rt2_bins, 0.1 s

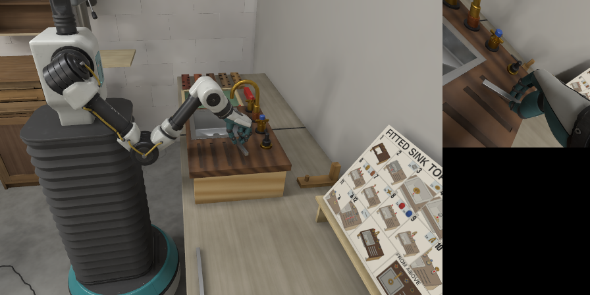R 532 -219 214, 0 0 -100, 98 18 0, 7, tips 15 36 124, 23 57 125, 7 58 125, -10 42 56, -22 42 51. Base. Camera 301 -1141 786, 15 83 -54, 98 -18 1

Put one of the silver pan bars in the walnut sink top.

0 128 128 128 128 128 128 255 128 128 128 128 128 128 128 128 128 128 128 128 128 128 128 130 149 119
